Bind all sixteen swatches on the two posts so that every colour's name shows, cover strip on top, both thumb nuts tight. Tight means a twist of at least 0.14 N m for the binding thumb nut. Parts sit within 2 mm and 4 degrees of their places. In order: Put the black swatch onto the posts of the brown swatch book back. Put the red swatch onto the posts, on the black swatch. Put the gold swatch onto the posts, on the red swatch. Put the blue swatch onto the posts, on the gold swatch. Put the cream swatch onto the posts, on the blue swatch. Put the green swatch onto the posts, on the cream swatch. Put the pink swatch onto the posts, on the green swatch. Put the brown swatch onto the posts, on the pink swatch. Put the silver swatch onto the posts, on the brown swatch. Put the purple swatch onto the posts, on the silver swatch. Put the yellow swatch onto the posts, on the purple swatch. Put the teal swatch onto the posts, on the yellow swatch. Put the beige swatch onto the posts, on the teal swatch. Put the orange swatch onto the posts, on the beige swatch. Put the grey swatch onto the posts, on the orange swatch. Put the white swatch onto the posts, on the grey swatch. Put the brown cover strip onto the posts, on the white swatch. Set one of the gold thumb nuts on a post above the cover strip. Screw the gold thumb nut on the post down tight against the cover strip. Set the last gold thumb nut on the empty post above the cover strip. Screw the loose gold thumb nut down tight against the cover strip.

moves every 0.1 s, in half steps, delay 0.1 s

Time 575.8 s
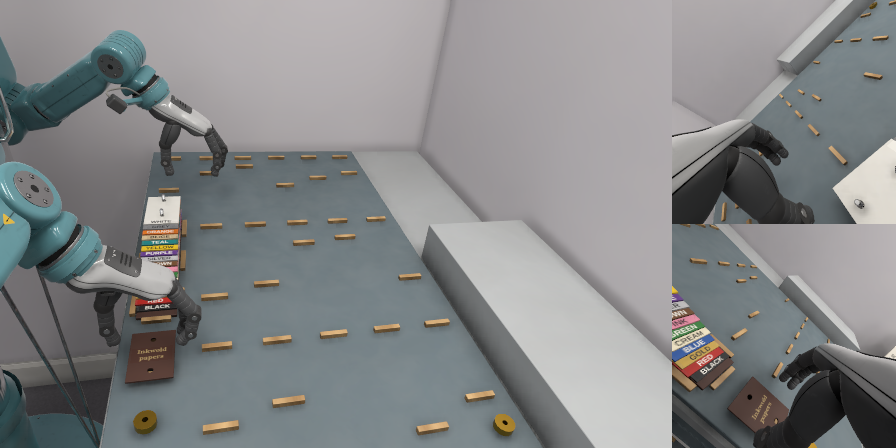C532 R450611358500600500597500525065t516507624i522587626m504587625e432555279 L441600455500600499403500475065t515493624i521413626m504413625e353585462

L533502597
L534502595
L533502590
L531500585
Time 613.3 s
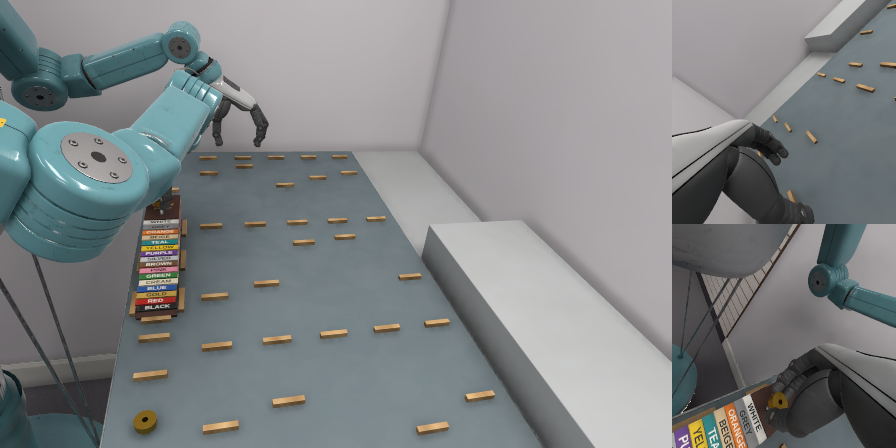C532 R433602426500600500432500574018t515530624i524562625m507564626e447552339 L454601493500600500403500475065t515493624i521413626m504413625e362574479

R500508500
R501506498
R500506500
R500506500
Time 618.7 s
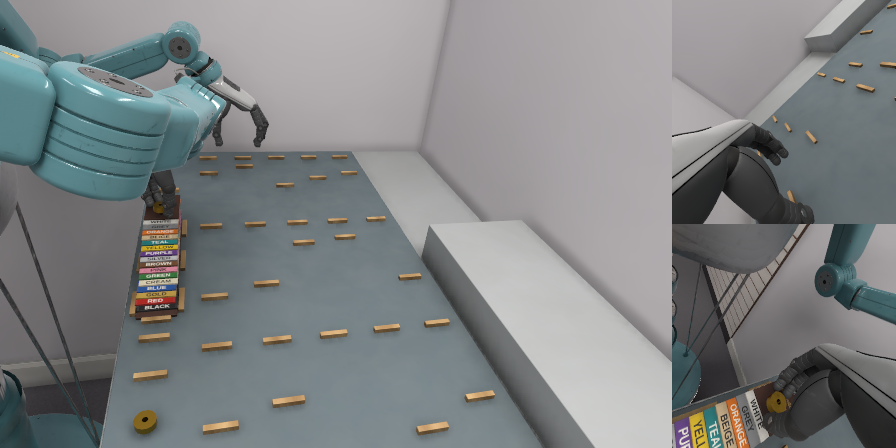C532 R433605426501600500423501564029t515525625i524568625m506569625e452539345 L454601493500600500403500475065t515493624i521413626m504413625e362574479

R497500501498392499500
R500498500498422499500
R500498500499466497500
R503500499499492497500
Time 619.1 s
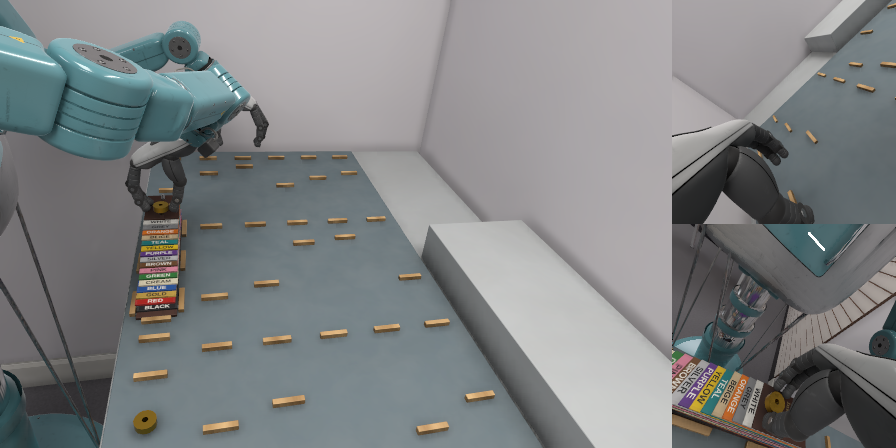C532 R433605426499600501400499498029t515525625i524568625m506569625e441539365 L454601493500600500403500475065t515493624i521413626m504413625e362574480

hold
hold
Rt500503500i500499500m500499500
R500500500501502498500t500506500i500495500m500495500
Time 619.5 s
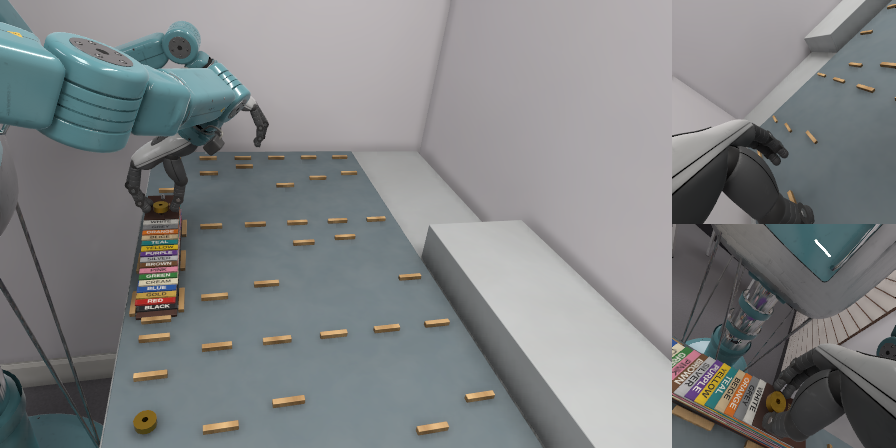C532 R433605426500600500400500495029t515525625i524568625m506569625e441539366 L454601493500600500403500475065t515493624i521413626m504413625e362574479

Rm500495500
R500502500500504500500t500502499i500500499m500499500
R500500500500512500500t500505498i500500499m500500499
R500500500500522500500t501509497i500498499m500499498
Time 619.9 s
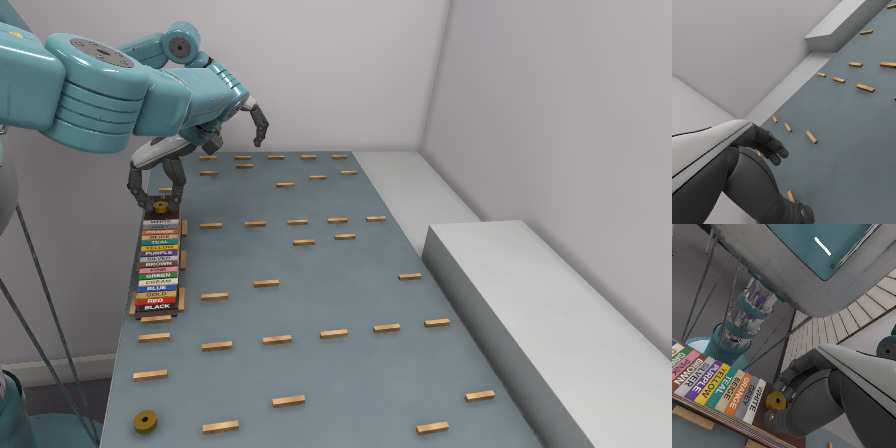C532 R433605426501600500400501496021t515528625i524564625m506565625e441539365 L454601493500600500403500475065t515493624i521413626m504413625e362574479

R500500500500542500500t501511497m500497498
R498500499500564500500t501509498i499497500e538510431
R498500499502584501500t501506499
R498500499502598501500t502505499i499498500m500500501
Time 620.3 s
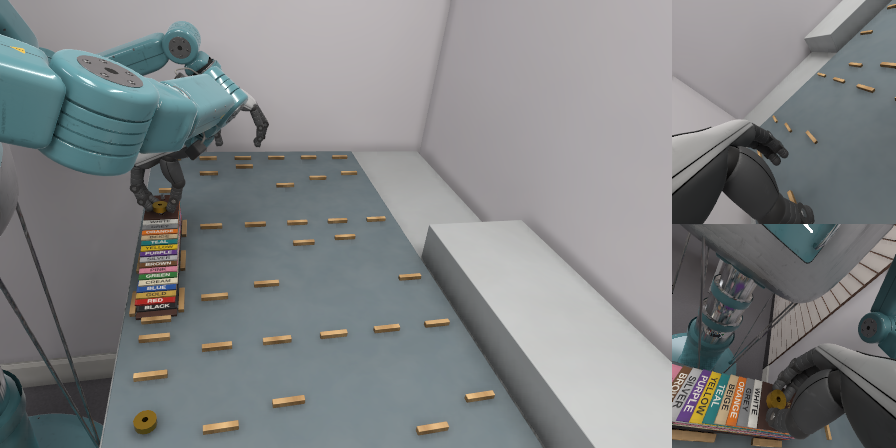C532 R433605426501600500404501526018t514531624i524565625m506564624e447541356 L454601493500600499403500475065t515493624i521413626m504413625e362574479

R498500499502598501500e531500415
R498500499501592503500t502507498i500497499
R496500500501588503500t502508498m500499499e503522443
R496500500501586503500m500498499e482556452
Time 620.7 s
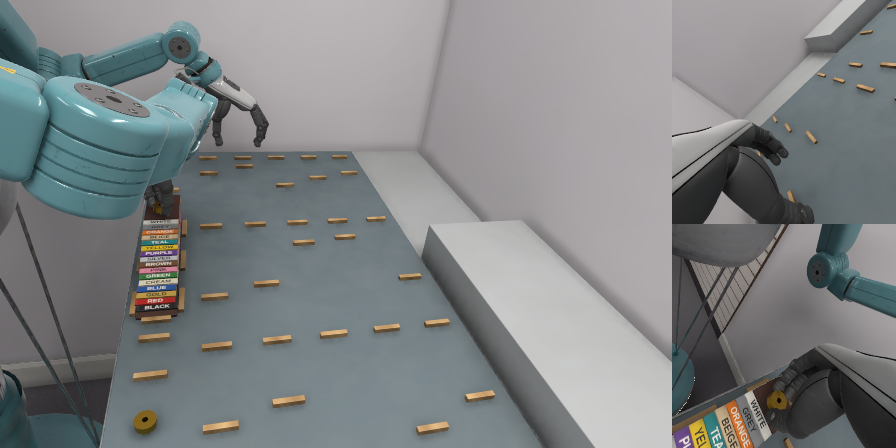C532 R433605426502600499443501582018t514531624i524564625m506564625e453541339 L454601493500600500403500475065t515493624i521413626m504413625e362574479

R496500500502590501500t503509498i499496499m500497499
R497500501502598501500
R499500504502604501500t504509498
R499500504501608498500
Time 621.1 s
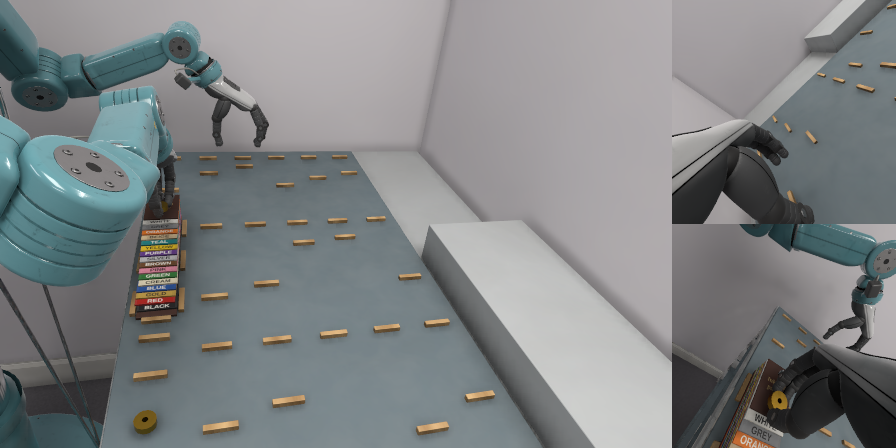C532 R433605425500600500506500600017t513531624i524564625m506563624e448553331 L454601493500600500403500475065t515493624i521413626m504413625e362574479

R499500504501608498500
R499500504500608500500e437544563
R499500504500608500500
R499500504498608499500e445510586
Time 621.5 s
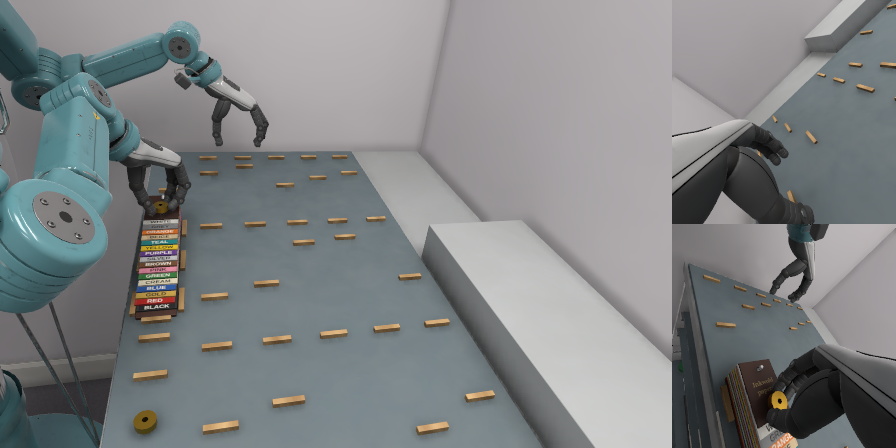C532 R433605426500600500575500566017t513531624i524563625m506563624e435565339 L454601493500600500403500475065t515493624i521413626m504413625e362574479

R499500502498600499500e456494586
R499498502499580497500e464488570
R497498503498562499500e490472558
R496500505499554502500e532430562
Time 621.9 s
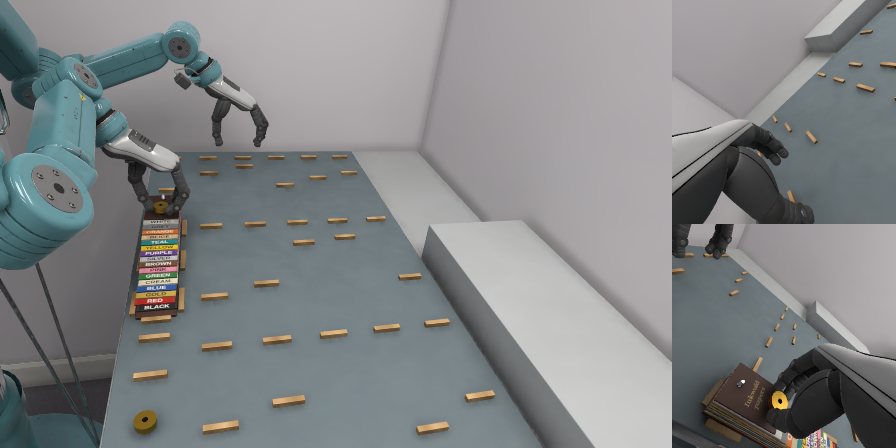C532 R433605426500600501600499502017t513531624i524563625m506563624e425566354 L454601493500600500403500475065t515493624i521413626m504413625e362574480

R499500502498548499500e542416557
R503498499496530499500t505507498m500495498
hold
hold
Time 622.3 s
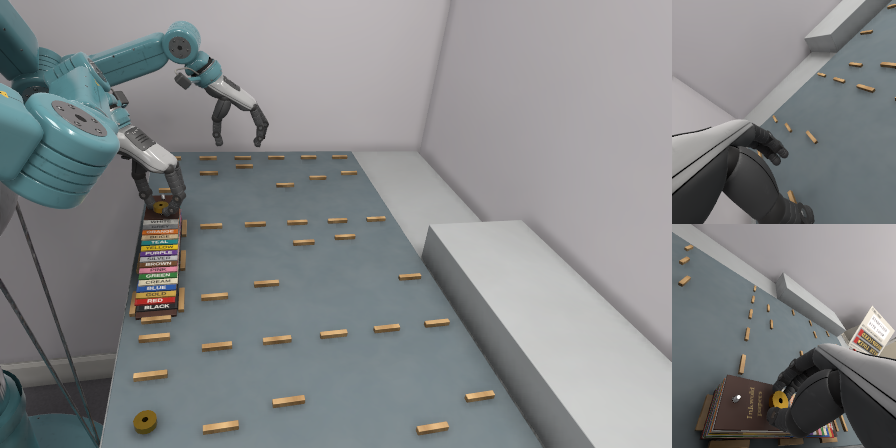C532 R433605426502600501596499471017t514532624i524564625m506565624e431554364 L454601493500600500403500475065t515493624i521413626m504413625e362574479

R500500500499500502500
hold
hold
R500498500497496501500t502505499i499497499m500497499
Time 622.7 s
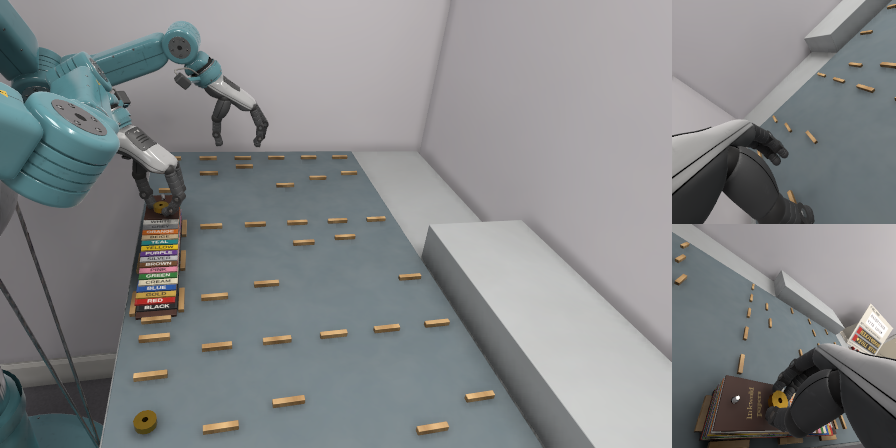C532 R433605426501600501595499470017t516532624i524564625m506564624e431554364 L454601493500600500403500475065t515493624i521413626m504413625e362574479

R499500502497488501500t500501500i500499500m500499500
R499500502497466501500t500499500i500501500m500501500e514504480
R500500500498444499500t500499500i500502500m500502500e519518458
R500500500498418499500t500498500i500502500m500502500e520532433
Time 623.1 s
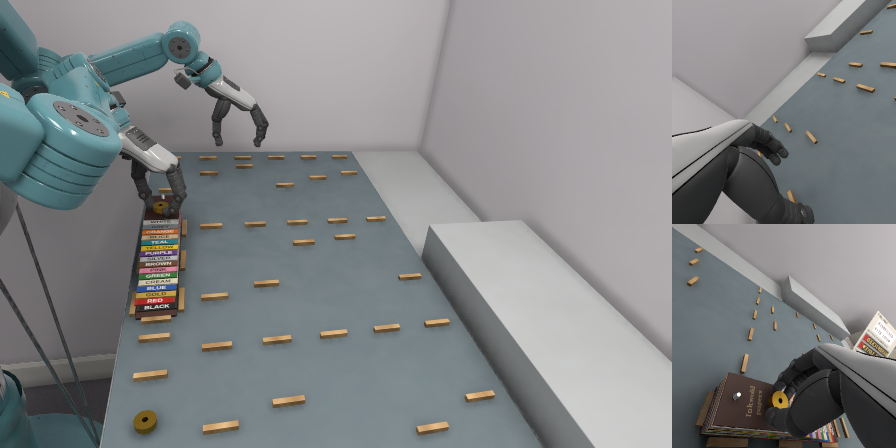C532 R433605426501600501598500482019t515531624i524565625m506565625e432554362 L454601493500600500403500475065t515493624i521413626m504413625e362574479

R499500497497400501500m500502500e524534413
R501500496498394499500
R501502496498392499500t500498500m501500500
R503502499498392499500t500497500i500501500m500499500
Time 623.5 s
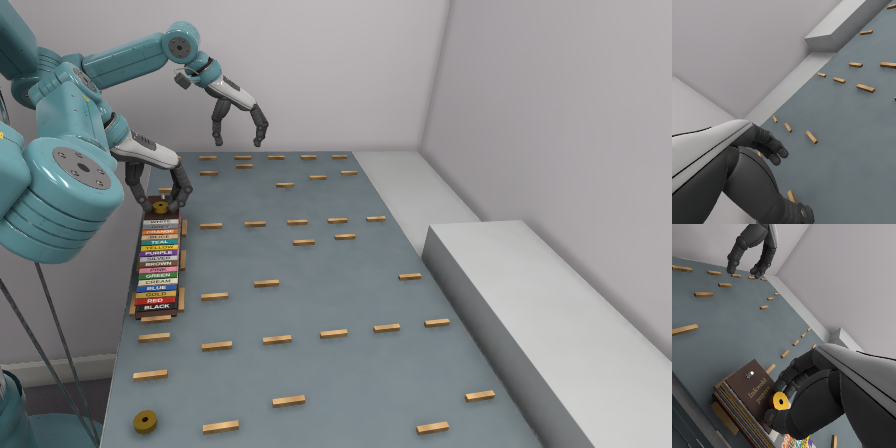C532 R433605426501600500588499548023t515529624i524566625m506568625e439559346 L454601493500600500403500475065t515493624i521413626m504413625e362573479

R503500499499392502500m500500501
R501502498499390502500t500498500i500501500e557428460
R501502498499394502500i500501500m500501500
R503500499499410502500m500501500
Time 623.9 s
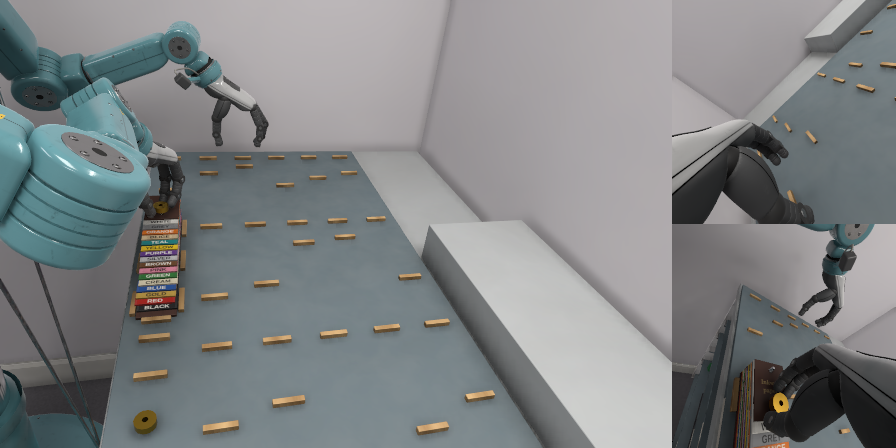C532 R432605426501600500526500597027t515526624i524567625m507568625e451548334 L454601493500600500403500475065t515493624i521413626m504413625e362574479

R504498500499424502500
R506498500497432501500
R508498501497434501500
R505498504499434502500e487524523
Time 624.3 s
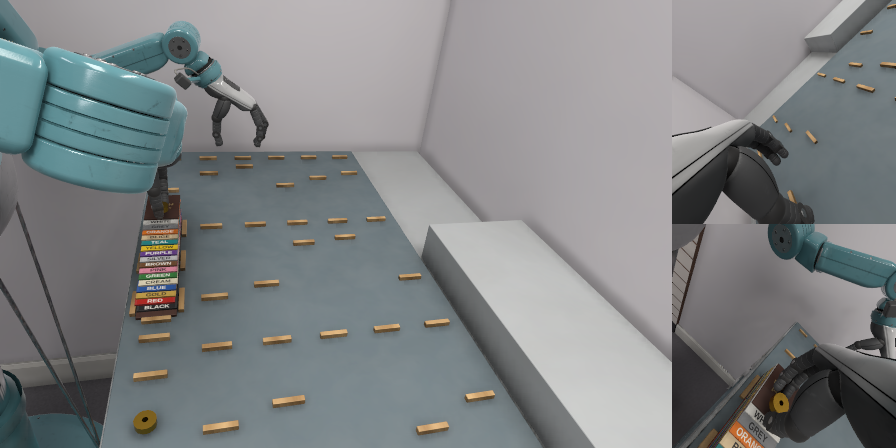C532 R433605426501600500466501594028t515526624i524568625m507568625e457533338 L454601493500600500403500475065t515493624i521413626m504413625e362574479

R499500502500432500500e474554522
R500502500500420500500
R500502500498404499500
R499500502498394499500
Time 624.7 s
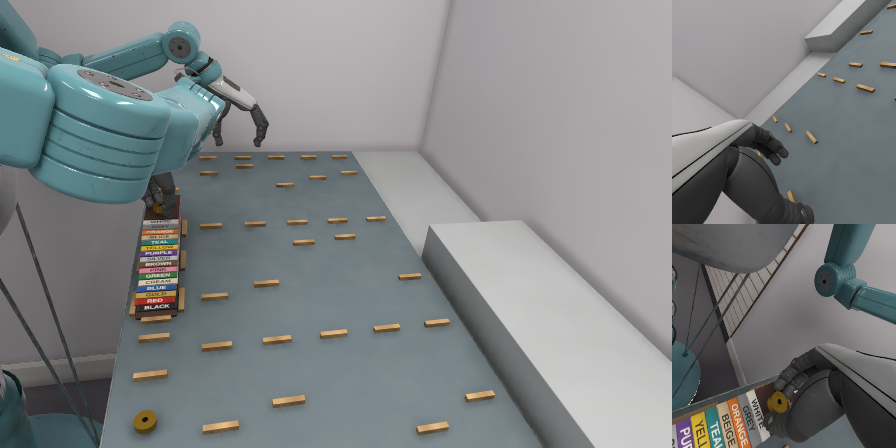C532 R433605426501600500424500565028t515526624i524568625m507568625e452540344 L454601493500600500403500475065t515493624i521413626m504413625e362574479

R499500502498392499500
R500498500500420500500
R500498500500462500500
R503500499499490497500
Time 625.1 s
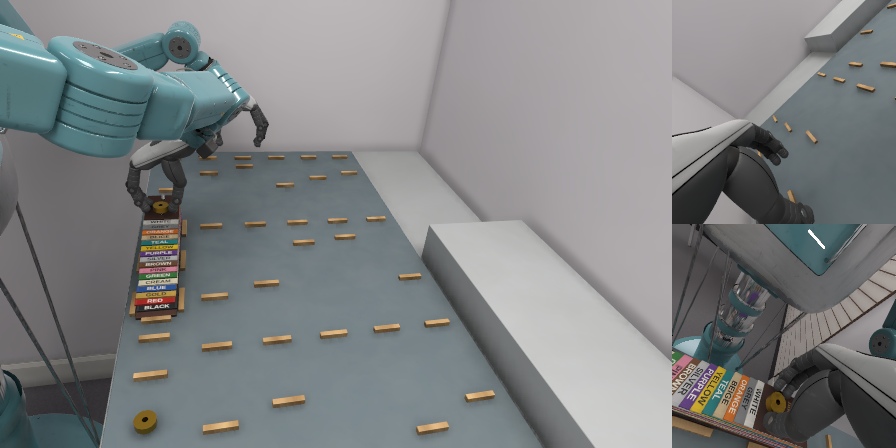C532 R433605426499600501400499499028t515526624i524568625m507568625e442539364 L454601493500600500403500475065t515493624i521413626m504413625e362574479

hold
hold
hold
Rt500503500i500498500m500496500
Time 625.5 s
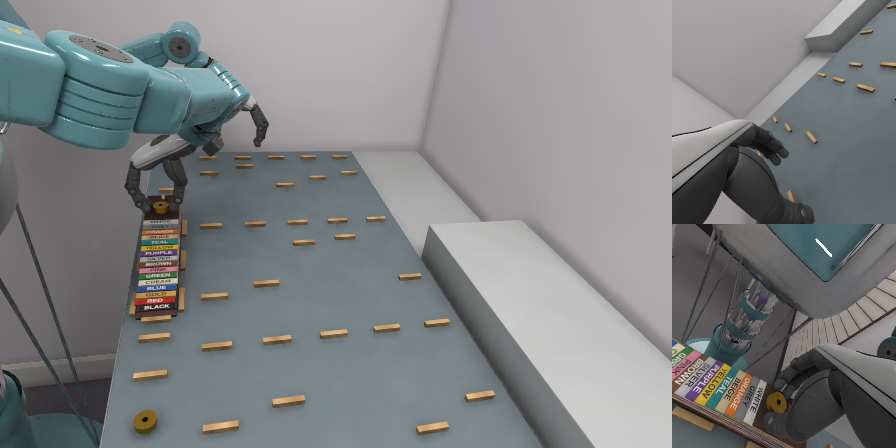C532 R433605426500600500400500495028t515525624i524568625m507568625e441538366 L454601493500600500403500475065t515493624i521413626m504413625e362574479

Rt500504500i500496500m500495500
R502500501500502500500t500504500m500495500
R500500500500506500500t500499500i500499500m500499500e500510494
R500500500500512500500t500503499m500499499e506514485
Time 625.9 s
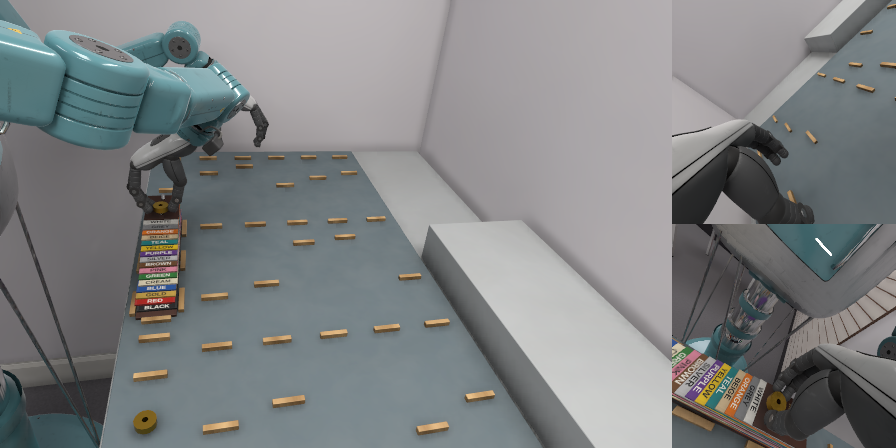C532 R433605426500600500400500495021t515528624i524565625m507564625e441538366 L454601493500600500403500475065t515493624i521413626m504413625e362574479

R500500500500520500500t501507498i500499499m500497498
R500502500500542500500t501510498i499497499m500496498
R500500500500564500500
R499500497500584500500i499497499e540516408
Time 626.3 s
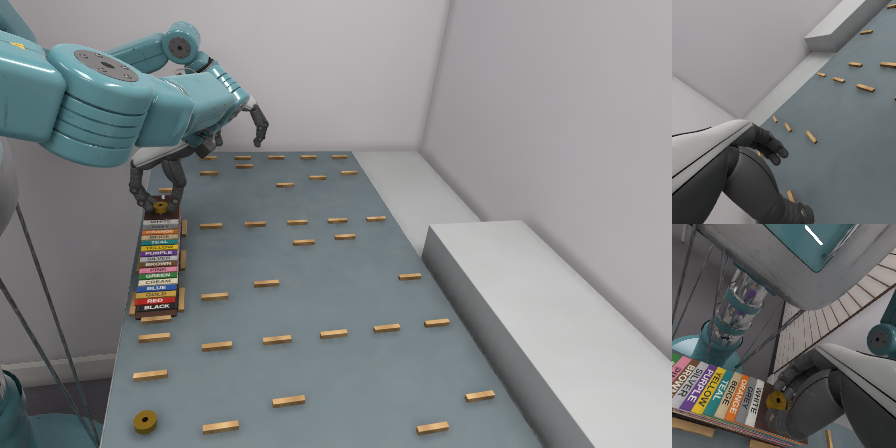C532 R433605426501600500401501513018t515530624i524564625m507562624e444541360 L454601493500600499403500475065t515493624i521413626m504413625e362574479

R499500497502598501500t502508498i500496499
R499500497502600501500m499497499
R496500499502598501500t503508498e512516425
R494500498502594501500e494536440
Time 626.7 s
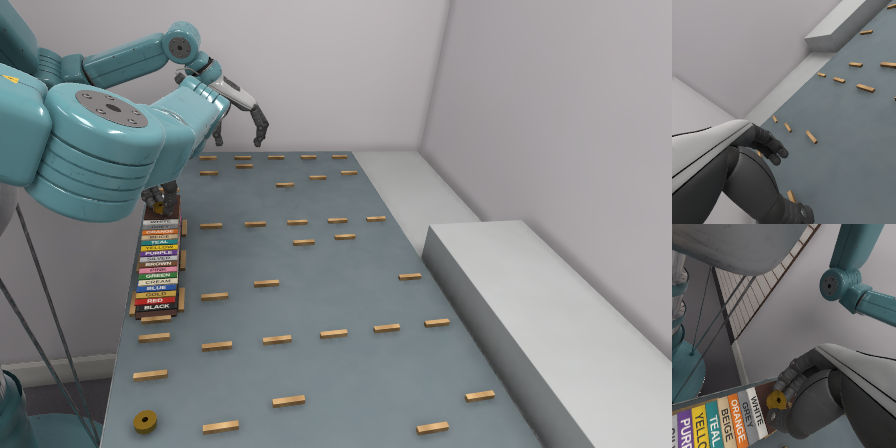C532 R434605426501600500431501572017t514531624i524564624m506562624e451544341 L454601493500600499403500475065t515493624i521413626m504413625e362574480

R496500499502590501500i499496499
R497502501502592501500
R497502501502598501500
R497500501503604499500
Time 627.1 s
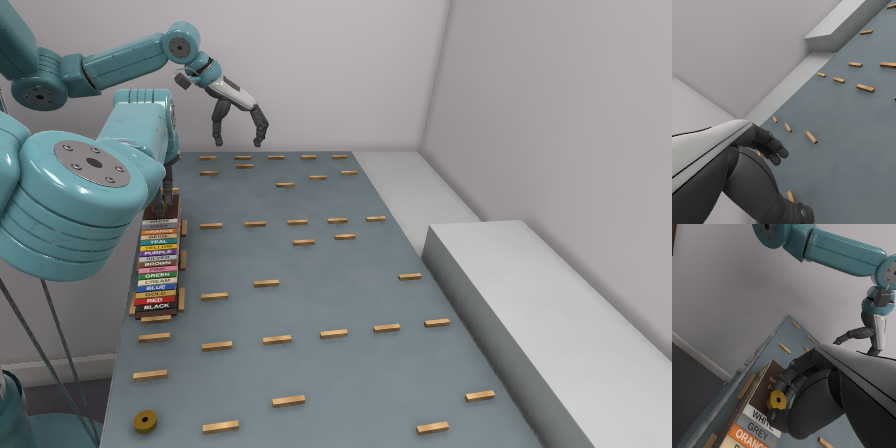C532 R433605426500600499492501600016t513531624i524564624m506561624e449552331 L454601493500600499403500475065t515493624i521413626m504413625e362574479

R497500503501606498500
R499500504501606498500
R499500504501606498500t505508498m501498500e432542568
R496500505500608500500e446518582
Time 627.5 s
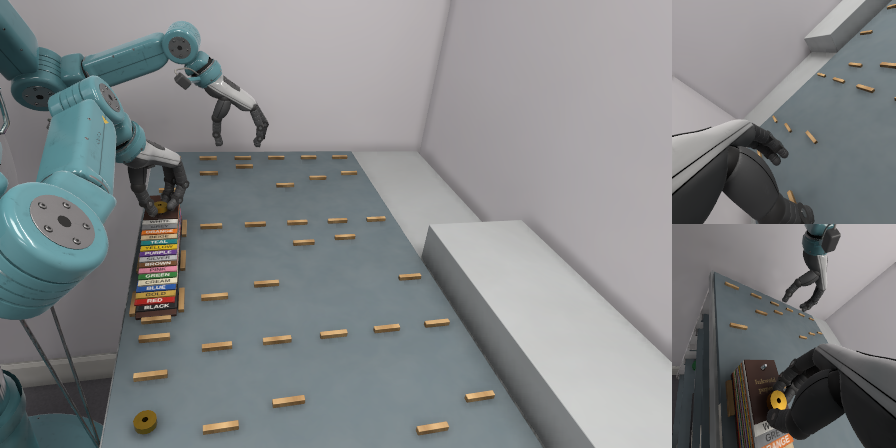C532 R433605425500600500564500577016t513531624i523564624m506561624e436565336 L454601493500600500403500475065t515493624i521413626m504413625e362574479

R496500505498608499500e458496591
R496500505499596497500e462488586
R496498505499576497500e465486568
R495498507500560500500e497462561
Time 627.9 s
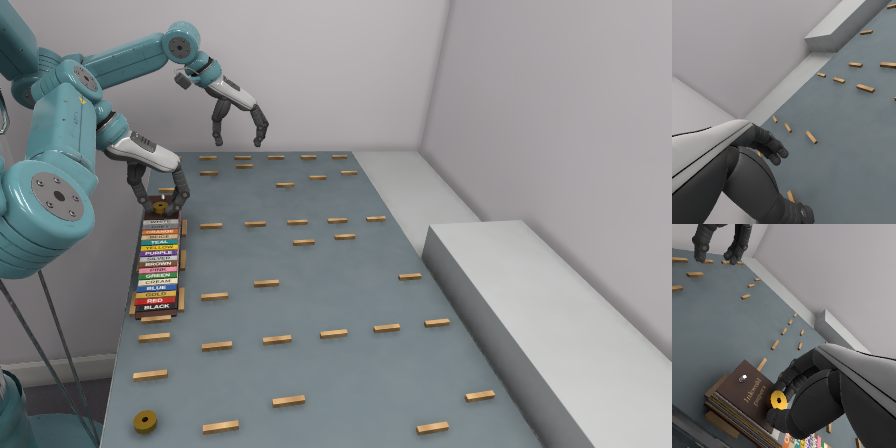C532 R433605425500600500599500512017t513531624i523564624m507562625e427567352 L454601493500600500403500475065t515493624i521413626m504413625e362574480

R497500507500554500500e539420565
R500500504498542499500i499495499m499495498e541422555
R501498503498522499500
hold
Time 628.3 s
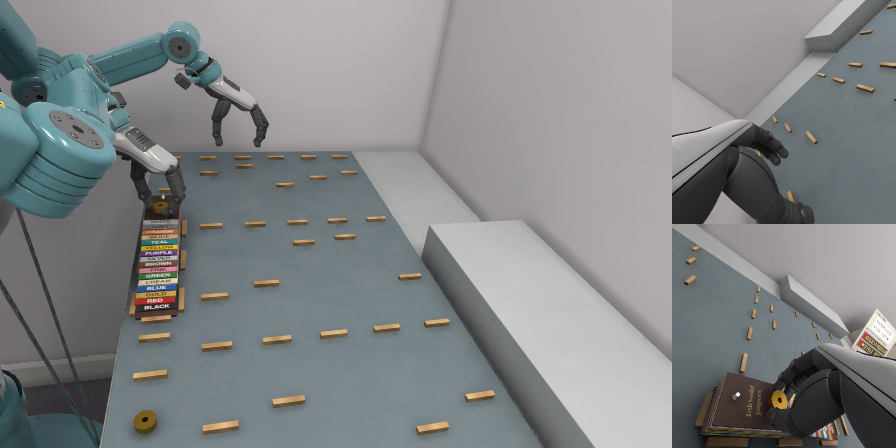C532 R433605426501600501596500472017t514532623i523564625m506563625e431555364 L454601493500600500403500475065t515493624i521413626m504413625e362574479

hold
hold
R500500500500500500500
hold
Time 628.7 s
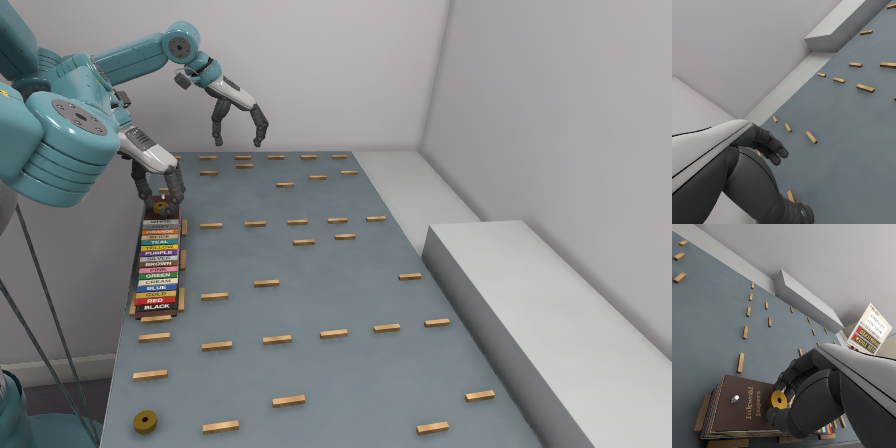C532 R433605426501600500595500470017t515531624i523564625m506562625e431554365 L454601493500600500403500475065t515493624i521413626m504413625e362574480

hold
Rm500497499
R500500500500500500500
hold
hold
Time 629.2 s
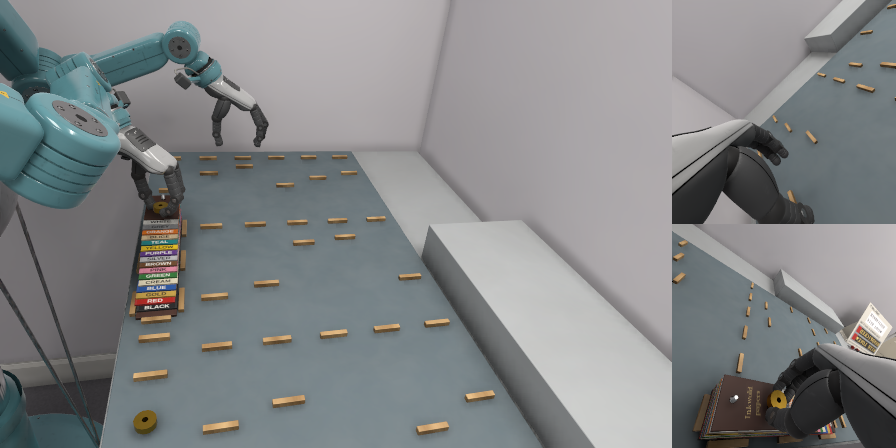C532 R433605426501600501595500469017t516531624i523564625m506562624e431554364 L454601493500600500403500475065t515493624i521413626m504413625e362574480

hold
R501500503498494499500t502505499i500497499m500498499
R500500504497486501500t500502500i500499500m500499500
R499500504497466501500t500499500i500501500m500501500e510508480
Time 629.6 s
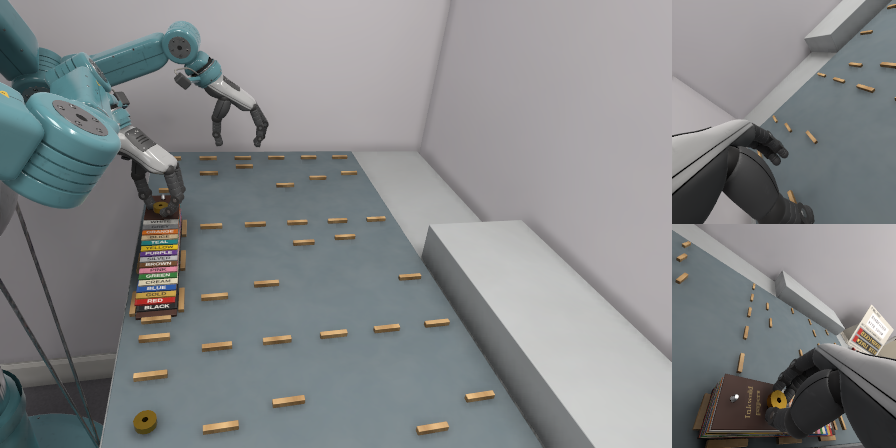C532 R433605426501600500596499472017t516531624i523564625m506562624e431554364 L454601493500600500403500475065t515493624i521413626m504413625e362574480

R499500504500444500500t500499500i500501500m500502500e513524456
R499500502500418500500t500498500i500502500m500502500e519534430
R500500500500400500500t500497500i500502500m500502500e527530414
R500500500500394500500e541510411
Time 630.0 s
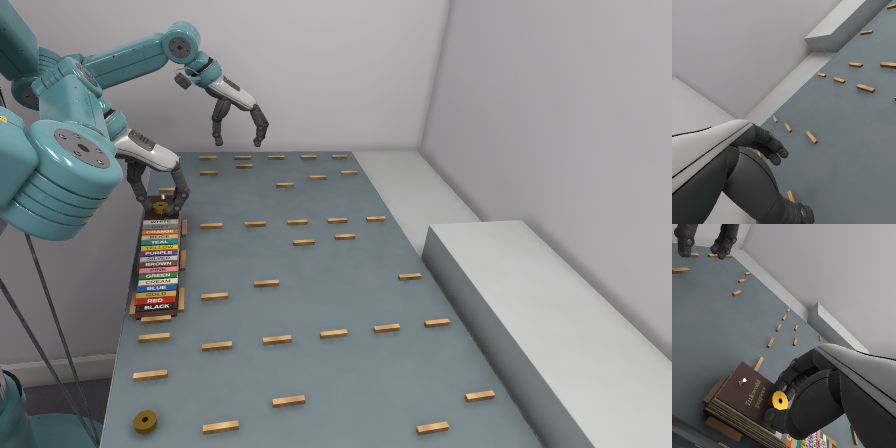C532 R433605426500600499598500520022t515529624i523567625m505565625e434558355 L454601493500600499403500475065t515493624i521413626m504413625e362574479

R500500500500392500500i500499500
R501500498500392500500i500499500m500501500
R501500496500392500500m500502500e562440441
R501502498499392502500t500499500i500501500
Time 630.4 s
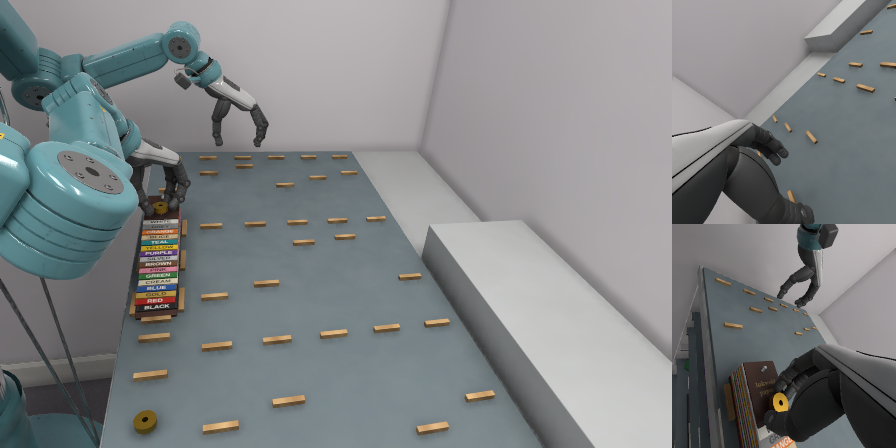C532 R432605426501600500554500584024t515527624i523567625m505566625e444556339 L454601493500600500403500475065t515493624i521413626m504413625e362574480

R503502499499394502500
R503500499499408502500t500498500m501501500
R504498500499424502500i500501500
R504498500499432502500
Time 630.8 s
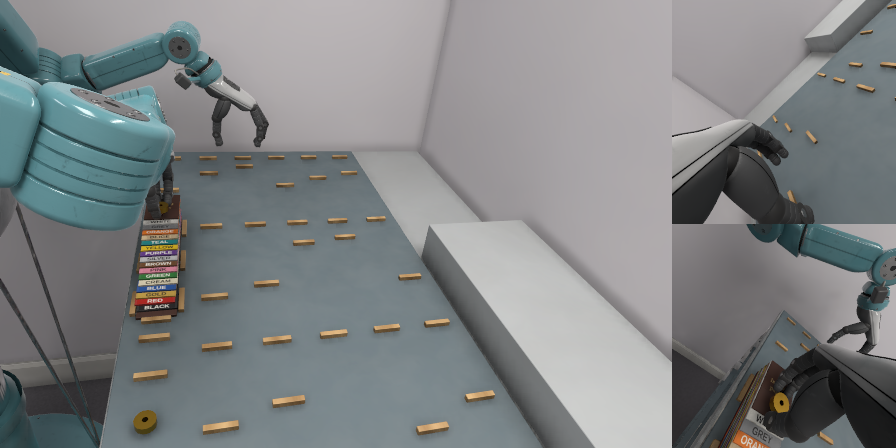C532 R432605426502600500484500599027t515526624i523568625m506568625e455540334 L454601493500600500403500475065t515493624i521413626m504413625e362574480

R506500500497434501500
R504500501497432501500
R501500503499430502500e478538530
R499500502500418500500
